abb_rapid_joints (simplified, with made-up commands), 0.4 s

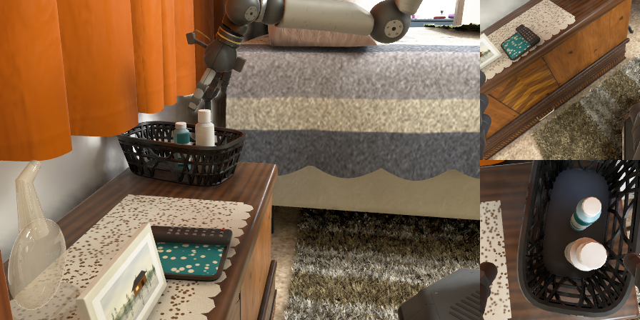R joints 2 23 31 90 -32 -77 140, 485 -615 216, 25 -37 -89, -74 -67 6, 119, tips 0 -69 146, 23 103 129, 0 67 147, -23 102 129. L joints -18 37 -15 122 -47 -15 90, 364 61 254, 34 -77 -55, -92 -17 -35, 126, tips 0 76 145, 23 -74 147, 0 -74 147, -23 -74 147. Torso joints 695. Camera 1036 353 414, -54 -79 -31, -83 56 0
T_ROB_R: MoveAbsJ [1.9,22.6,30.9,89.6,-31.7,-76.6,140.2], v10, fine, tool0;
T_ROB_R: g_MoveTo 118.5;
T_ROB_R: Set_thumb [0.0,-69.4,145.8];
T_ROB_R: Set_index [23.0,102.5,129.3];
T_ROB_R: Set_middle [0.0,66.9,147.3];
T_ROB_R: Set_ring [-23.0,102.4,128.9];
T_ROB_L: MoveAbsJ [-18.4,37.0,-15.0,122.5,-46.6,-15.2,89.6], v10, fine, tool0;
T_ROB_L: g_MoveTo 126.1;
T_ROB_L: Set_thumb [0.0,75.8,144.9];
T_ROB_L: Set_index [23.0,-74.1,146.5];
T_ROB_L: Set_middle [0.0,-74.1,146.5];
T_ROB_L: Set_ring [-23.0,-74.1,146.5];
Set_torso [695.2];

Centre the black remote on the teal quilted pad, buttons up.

T_ROB_R: MoveAbsJ [6.1,22.5,15.9,87.7,-23.4,-78.3,143.8], v300, fine, tool0;
T_ROB_R: g_MoveTo 91.0;
T_ROB_R: Set_thumb [0.0,-58.0,144.7];
T_ROB_R: Set_index [23.0,103.0,129.3];
T_ROB_R: Set_middle [0.0,49.3,146.7];
T_ROB_R: Set_ring [-23.0,102.5,128.8];
